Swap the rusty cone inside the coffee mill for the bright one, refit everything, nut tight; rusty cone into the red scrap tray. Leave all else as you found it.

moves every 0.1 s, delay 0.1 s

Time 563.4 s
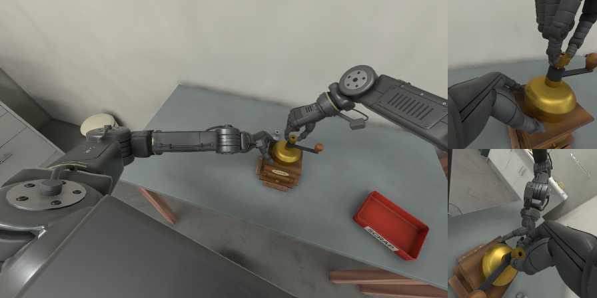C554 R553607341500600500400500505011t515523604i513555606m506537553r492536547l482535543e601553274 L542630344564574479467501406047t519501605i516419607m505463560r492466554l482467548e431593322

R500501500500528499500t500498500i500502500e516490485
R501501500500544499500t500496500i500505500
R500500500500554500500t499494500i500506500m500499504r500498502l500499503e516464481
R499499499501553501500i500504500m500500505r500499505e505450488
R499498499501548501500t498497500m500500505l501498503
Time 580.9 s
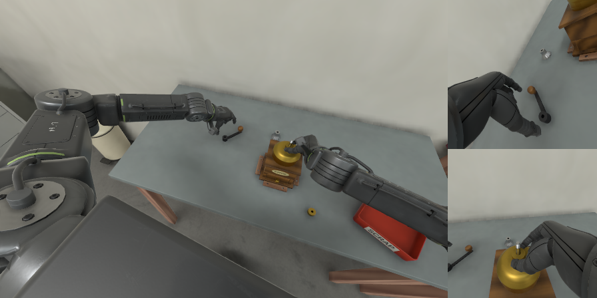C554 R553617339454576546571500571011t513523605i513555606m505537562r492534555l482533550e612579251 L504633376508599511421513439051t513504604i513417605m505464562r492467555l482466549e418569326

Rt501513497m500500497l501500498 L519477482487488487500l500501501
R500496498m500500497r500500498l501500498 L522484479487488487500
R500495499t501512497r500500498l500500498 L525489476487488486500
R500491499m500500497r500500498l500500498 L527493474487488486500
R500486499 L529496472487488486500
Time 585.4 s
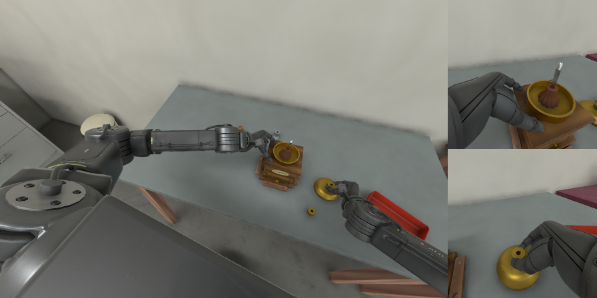C554 R594647320471577558590500544010t514524605i513554605m506538553r491536547l482535543e618585224 L541629345564574479468501405046t518500606i515419606m505463557r492465551l482466546e431592322

Lt495503499i498500500
Lm500500502r500500502l500500501
Ll500500501
Lt494503500m500500501
R500501501 Li497499499m500500501l501500501
Lr500501501
Lt494501499i497501500m500500501
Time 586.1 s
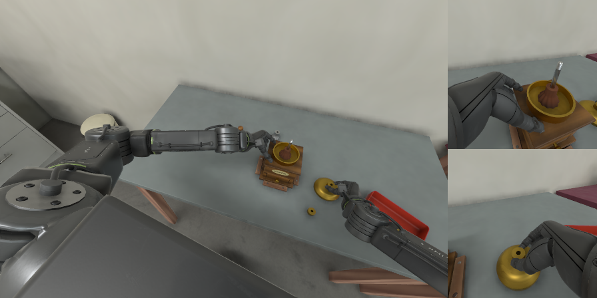C554 R594647320471577558590500544010t514524605i513554605m506538553r491536547l482535543e618585224 L541629345564574479468501405047t518501606i515418606m505463559r492465553l482466548e431592322

R500500500 Lt495498500i498504501m500500499r500500499
Lt495499500i498503501m500500498l500500499
Lt495500500i498502500
Rt500506499i501494499 Lt495499500i498503500
Rt500501500i500499500 Lt495494501i498507501m500500499r500500499l500500499
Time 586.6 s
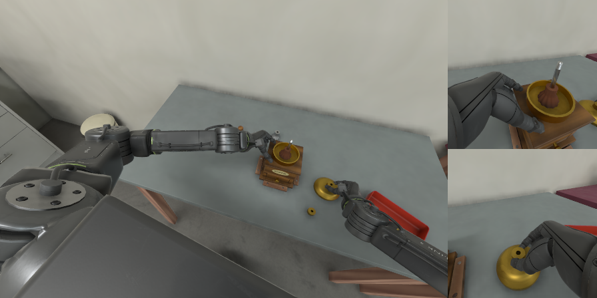C554 R594647320471577558590500544010t514524605i513554605m506538553r491536547l482535543e618586224 L541629345564574479468501405047t518501606i515419606m505463558r492466552l482466547e431592322

Rt500499500i500501500 Lt495490501i498510501m500500498r500500498l500500498
Rt500499500i500502500 Lm500500497
Rt500498500i500502500 Lr500500498l500500498
R500499500t500497500i500503500 Lm500500498r500500498
Rt500492500i500508500m500499503r500500502l500499503
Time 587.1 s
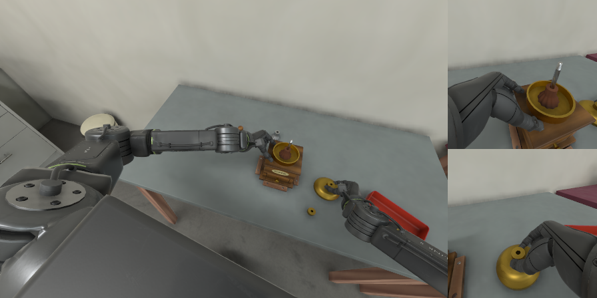C554 R594647320471577558590500544014t514521605i513557605m506538553r491536547l482535543e618585224 L541629345564574479468501405042t519498606i515424608m505463555r492466550l482466545e431592322

Rt499493500m500498506r500499503 Lm500499498r499499498l500499498
R500498499m500498506r500498506l500498505
R500494498m500500506r500499505
R501485497l500500502
R502474495r500500503l501500501 Li498505500r500499499
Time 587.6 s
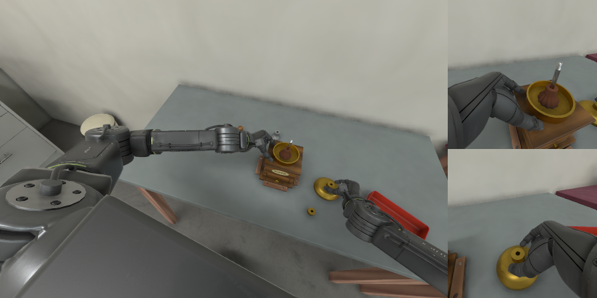C554 R594646320471577558590500544024t513514605i513564605m506536560r492534553l481533548e619585223 L541629345564574479468501405041t519498606i515425608m505462553r491465548l482465543e431592322

R502463495500498500500t500501500i500499500m500500502l501500501
R499453497500496500500l501500502e512473492
R496446500500493500500
R493442502500491500500l500500501
R486444506500490500500t499501500
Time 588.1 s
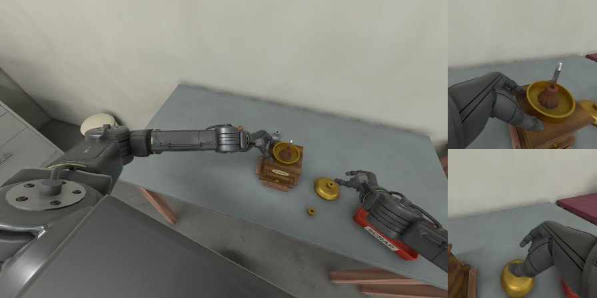C554 R593626319468577556587500549023t513515605i513564605m506537563r492534555l482533550e623576220 L541629345564574479468501405041t519498606i516425608m505462553r491464547l482465543e431592322

R476449510500489500500
R464461515501489501500e501490521
R454475519501489501500
R448487522501489500500
R445495523500490500500
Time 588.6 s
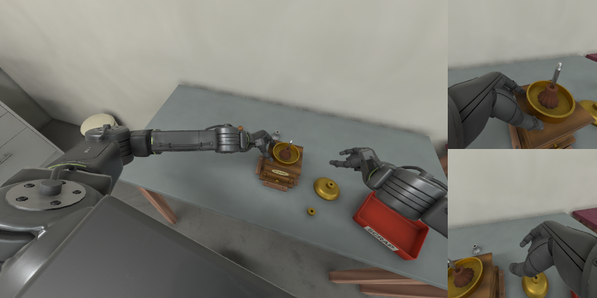C554 R579608325459576550578500563022t512515605i513563605m506537563r492534555l482533550e624569226 L541629345564574479468501405041t519497606i516426608m505462553r491464547l482465543e431592322

R450503522500492500500e485513543
R459511520500494501500e484513537
R471515516
R483513511
R492509507
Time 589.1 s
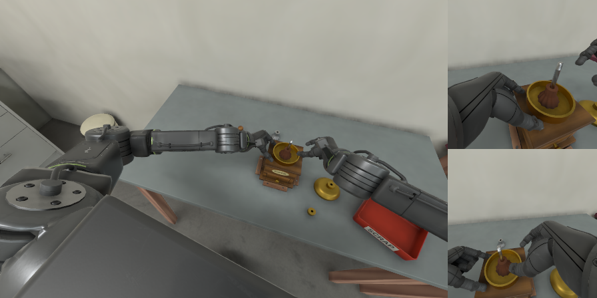C554 R560611333454576546571500570022t512516605i513563605m506537563r492534555l482533550e618575243 L541629345564574479468501405041t519497606i516426608m505462553r491464547l482465543e431592322

hold
hold
hold
R498503501
R495506504
R491513508
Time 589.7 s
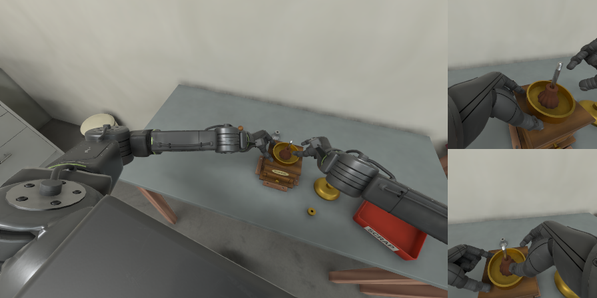C554 R558613335454576546571500570022t512516605i513563605m506537563r492534555l482533550e616577246 L541629345564574479468501405041t519497606i516426608m505462553r491464547l482465543e431592322

R488517511
R489519510
R492517508t500504500i499497500
R495513504t500506500i499495500
R497508502t500506500i500495500
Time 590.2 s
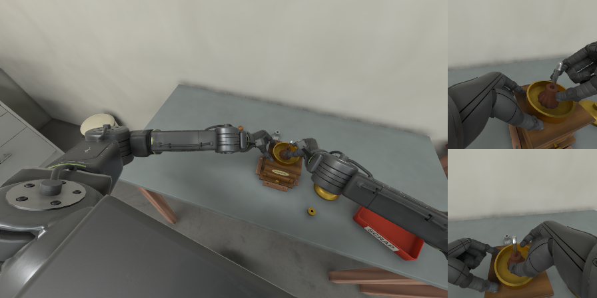C554 R554620339454576546571501570021t512516605i513563605m506537563r492534555l482533550e612582250 L541629345564574479468501405041t519497606i516426608m505462553r491464547l482465543e431592322

R499504501t500506500i500494500
Rt500505500i500494500
Rt500505500i500494500
Rt500506500i501494500
Rt500502499i500498499
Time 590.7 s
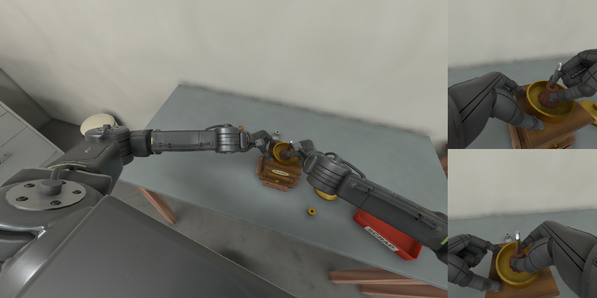C554 R553622340454576546571500570009t513524605i512555606m506537563r492534555l482533550e611584250 L541629345564574479468501405041t519497606i516426608m505462553r491464547l482465543e431592322

Rt501511496i502489496m500500499r500500499l500500499
Rt502521492i503480492m500500497r500500497l500500498
Rt503527488i505474488l501500498
R500498499t503526489i505475489m500500497l501501498
R500496499m500500497r500500498l501501498
R501492499r500500498e502493502
R501488500t504525489m500500497r500500498l500500498
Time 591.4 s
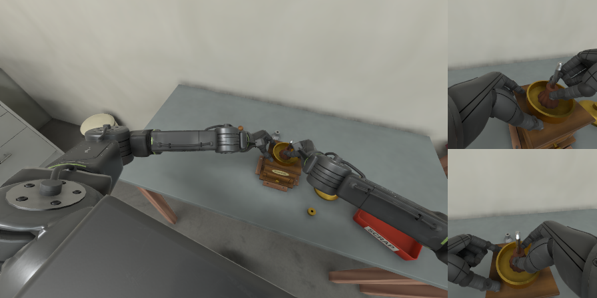C554 R553622340454576546571500570005t512527604i513553605m506537559r492534552l482534547e611583250 L541629345564574479468501405041t519497606i516426608m505462553r491464547l482465543e431592322

R501484500
R500482499m500500497r500500498l500500498
R500481499
R500479499
R501479499m500501498r500501498l500501499
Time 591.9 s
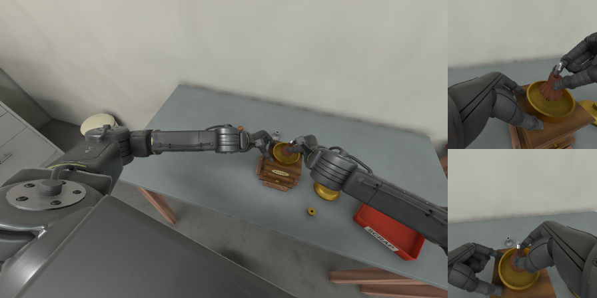C554 R553616340454576546571501570005t512527604i513553605m506537555r492534549l482534544e612580251 L541629345564574479468501405040t519497606i516426608m505462553r491464547l482465543e431592322

R501480499
R501480499e503489503
R501480499e503487504
R500481499
R500481500
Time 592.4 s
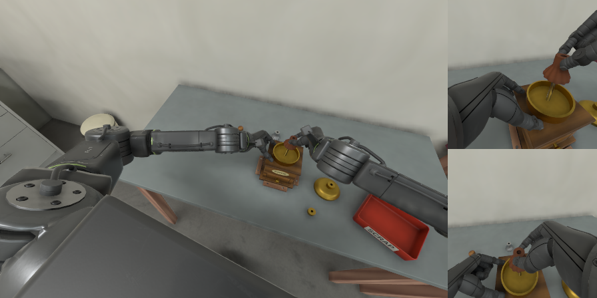C554 R553607340454576546571500570006t512527604i513553605m506538553r492535548l482535543e613576252 L541629345564574479468501405040t519497606i516425608m505462553r491464547l482465543e431592322

R500482500
R500482499
R500486499t505525489r500501499l500500499
R500490499
hold
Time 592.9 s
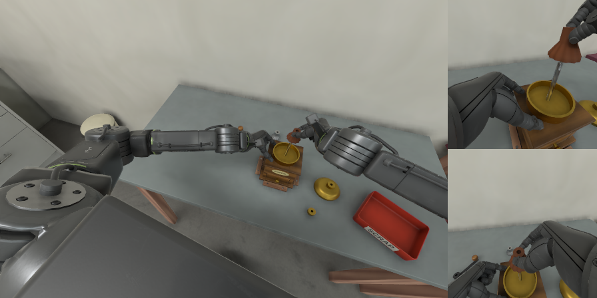C554 R553599340454576546571500570006t513527604i513553605m506538553r492535547l482535543e614572253 L541629345564574479468501405040t519497606i516425608m505462553r491464547l482465543e431592322

R500498500
hold
hold
R507500495500501500500t502521492i504478491r499501500 L500503499t494496500i498503500r500500501
R514500490500503500500t501518493i503481493 L499499499t494502500i498497499m500501504l500500502
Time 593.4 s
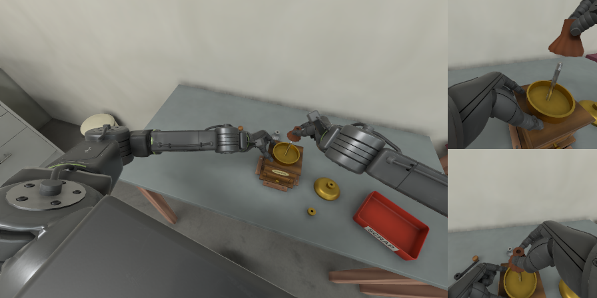C554 R553598340454576546571500570006t514527604i513553605m506538553r492535547l482535543e614571254 L541629345564574479468501405040t519497606i516425608m505462553r491464547l482465543e431592322

R528500480500506500500t501516494i503483494e514495475 L496494500t494509499i498491498m500500505r500501504l501502506
R539501472500508499500t501515495i503484495e519494463 L491488502t494506498i497491497m500501509r500502508l501502507
R547504465500510499500t501513496i503485495e520492454 L484476510500498501500t497497498i498498498
R549509463500511500500i502486495e519493448 L483469518500496500500t499492499i499506499
R550513462500511500500t501513496 L494475533500491500500t500491499
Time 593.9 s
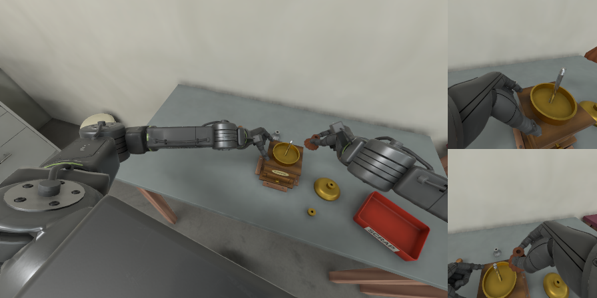C554 R566599330459576550577500563006t513527604i514553605m506538553r491536547l481535543e620569240 L538625345564574479468500405046t513501605i513421607m505464561r492466554l482467549e428589322

R551515463499511500500t501513496i501487496 L509487544500487500500t500490500
R552516464499511500500t501513496i502488496 L521497551500483500500t500490500i500505499e537505511
R552515464499512500500 L526504553500481499500t500497500i500509499
R551515463500512499500t501512496 L525514549500480499500t500498500i500509500
R549515462500511499500 L521525542501479499500t500498500i500504500
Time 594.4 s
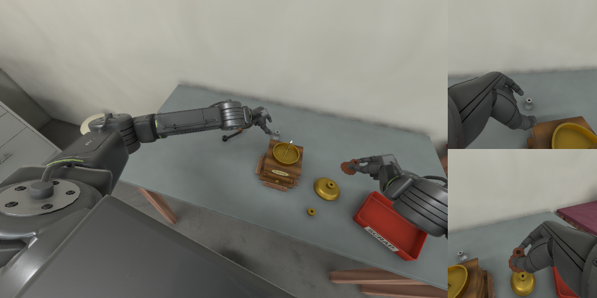C554 R590606314468576556587501549007t513526604i513553605m506538553r491536547l481535543e625566215 L542620366567574491488500401027t513487605i513431606m505464563r492466555l482467550e436588326

R549516463499511499500 L514538529501480500500i500502500
R549517463499512500500 L509546517501482500500t500496499i500505499m500500499e535524487
R548521465499513500500 L504541508501486500500t500499500i500501500
R546525466500513500500 L502530504501490500500
R541533470500514499500 L500516501
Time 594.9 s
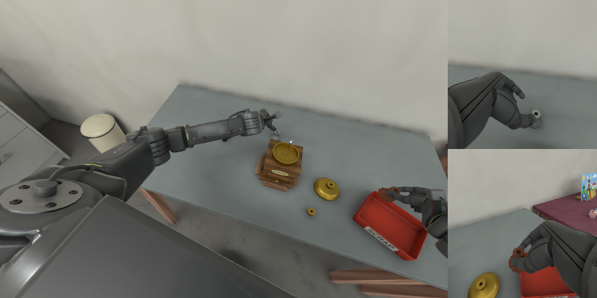C554 R613614298479577561595501532007t513526604i513553605m506538553r491536547l481535543e623559196 L549635379567573510515500401020t513484604i513438605m505464562r492466555l482467550e453597323

R535541473499515499500 Lm500500501
R526549479499516499500 L499502500
R518552485499515499500
R509549492500510500500
R503541496500505500500e501520518
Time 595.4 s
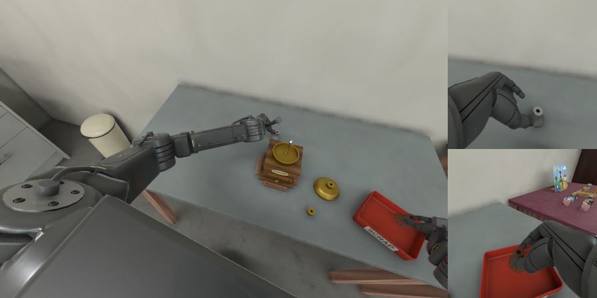C554 R629633287494577563600500510007t513526604i513553605m506538553r491536547l481535543e622562194 L549639380566574514520500402022t513485605i513437606m505464563r492466555l482467550e455599322

R500532498
R499523499 L498499499
R498515500
R498507500
hold
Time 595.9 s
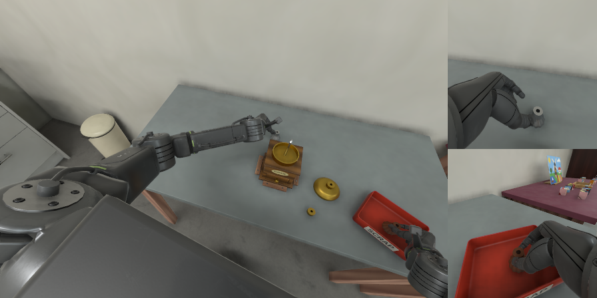C554 R630648286496577564600500506007t513526604i513553605m506538553r491536547l481535543e622569200 L549639380566574514520500402022t513485605i513437606m505464563r492466555l482467550e455599321

R499500499
hold
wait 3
L498499500
R499500500
hold
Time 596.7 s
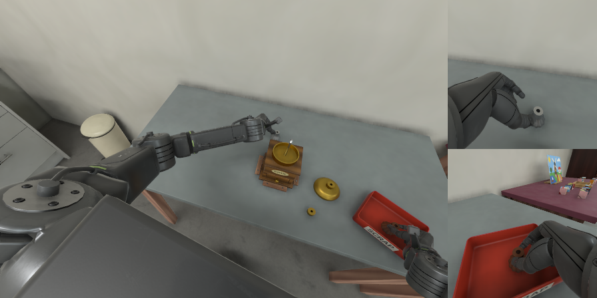C554 R630648286496577564600500505007t514526604i513553605m506538553r491536547l481535543e623569200 L549639380566574514520500402022t513485605i513437606m505464563r492466555l482467550e455599321

hold
Rt501509498i501492498 L500500500500502500500
R499499500t500503499i500497499 L501501501500504499500
Rt500499500i500501500 L504504502500509499500
Rt500499500i500501500 L506506503500514500500
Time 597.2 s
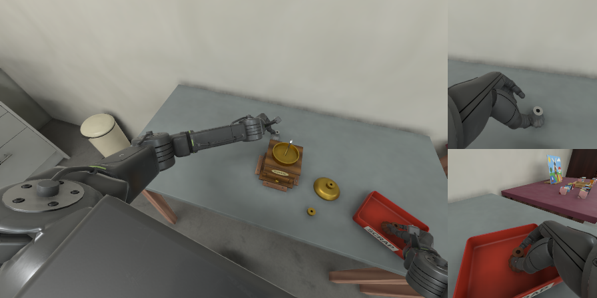C554 R630648286496577564600500505008t514525605i513553605m506538553r491536547l481535543e623569200 L549640380567573511517500401022t513485605i513437606m505464563r492466555l482467550e455599322

Rt500498500i500502500 L507508504500517500500
Rt500498500i500502500 L508509504500519500500
Rt500494500i500506500m500500501r500499501l500500501 L509510504500520500500
R499498499t499492500i500508500m500499505 L509510503500519499500
R499495498m500498506r500498505l500499503 L507510503500514499500
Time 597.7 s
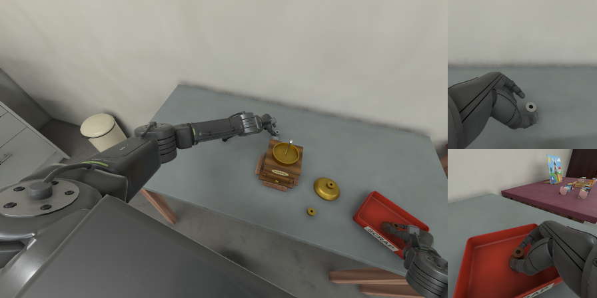C554 R630648286496577564600500505015t514520605i513558605m506538553r491536547l481535543e623569200 L554644381567573492489500401022t513485605i513437606m505464563r492466555l482467550e457594325

R499490497t499499500i499501500m500499506r500499503l501498505 L505510502500508499500t500497500i500503500
R498481496t499497500i499503500m499500505r500499506 L503508501t500494500i500506500
R494474498500499500500l500500503 L501506499
R482476509500494499500r500500504l500500501 Lt500495500i500506500
R469483522500489500500t500499500m500500501l500500501 Lt500495500i500506500
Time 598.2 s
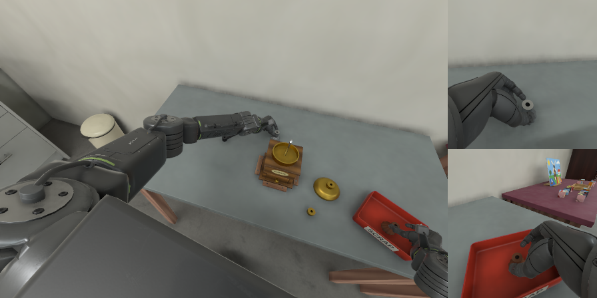C554 R629641286496577563600500506024t512514605i512564605m505536562r491534554l482533548e623566197 L556648382567573485479500402015t513480605i513442606m505464563r492466555l482467550e463590328

R460491533500486500500l501500501 Lt500495500i500506500
R457496537500485500500 Lt500495500i500506500
R456498538501485500500l501500501 Lt500499499i500502499
R456498538501484500500e500516531 Lt500495498i501506498m500500499r500500499l500500499
R458498536501485500500e499514532 Lt501490497i502510497m500500497r500500498l500500498
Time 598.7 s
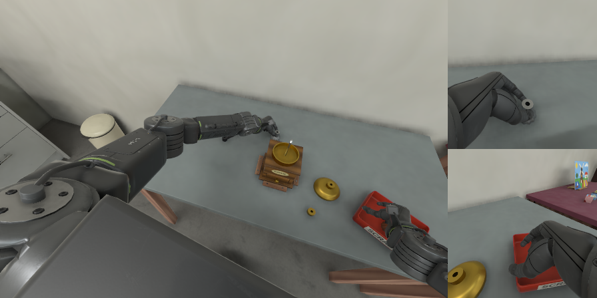C554 R611638301482577561596500528024t512514605i512565605m505536562r491534556l482533550e623571204 L556649382567573485479500402009t513477605i513447606m505464563r492466555l482467550e463590327

R462498533500486500500e498512531 L499499499t501487496i502512496r500500497
R470498525500489500500 L499497499t501488497m500500497l501500498
R479499517500493500500 L499493499t501488497m500500497r500500498l501499498
R489499508501496500500 L499481498r500500498e493491506
R495499503 L499469496m500500497r500500498l500500498
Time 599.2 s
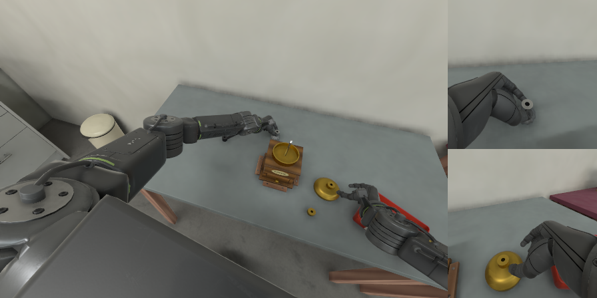C554 R597638313472577557590500544024t512514605i512565605m505536562r491534556l482533550e622576216 L556647382567573485479500402007t512476604i513448605m506463558r492466552l483467547e463590327

L498455494500499501500
L498446492500498501500t502488497m500500497r500500498l500500498
L498440490500498501500
L498440487500498501500e484477510
L497441481500498501500m500499498r500499498l500499498e485477509
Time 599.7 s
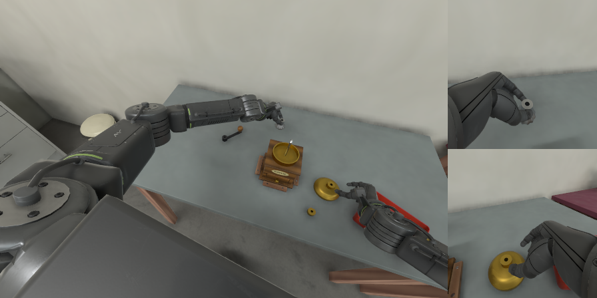C554 R597638313471577558589500545024t512514605i512565605m505536562r491534556l482533550e622576217 L556626379566574487481500402007t512475604i513448605m506463555r492466549l482467545e455583331

L496445474500498501500e485480507
L495450466500498501500e486484505
L495454459e488487504
L494461452500499501500e492489503
L494467448500498501500i502512496r500499499l500499500e494492502
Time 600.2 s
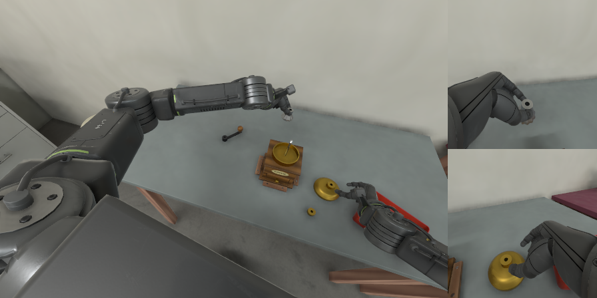C554 R597638313471577558589500545024t512514605i512565605m505536562r491534556l482533550e622576217 L554603366566575490485500401007t512475604i513448605m506462553r492466548l482466543e447575334

L493478444e497498500
L493488443499498501500e501503499
L494500453e503507498
L496509467e503509497
L498513482e502509497
